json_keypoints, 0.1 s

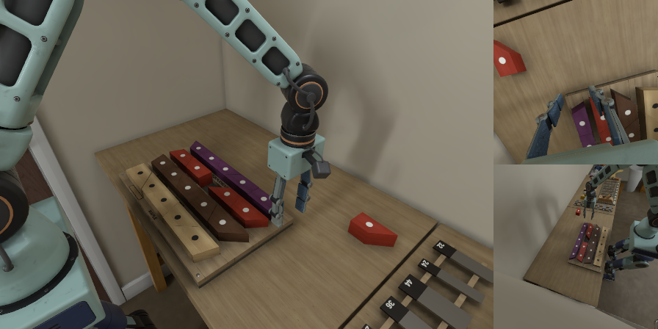R 492 -122 87, -1 2 -100, -100 2 1, 61. Base. Camera 137 -432 537, 50 65 -57, 78 -62 -3
{"arm": {"points": [492.9, -124.3, 207.0, 532.5, -122.8, 86.7, 451.5, -121.6, 87.3]}, "base": [0.0, 0.0, 0.000]}

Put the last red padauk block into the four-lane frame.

{"arm": {"points": [538.4, -161.8, 207.0, 579.0, -161.0, 87.0, 498.1, -159.0, 87.0]}, "base": [-0.2, 0.0, 0.000]}
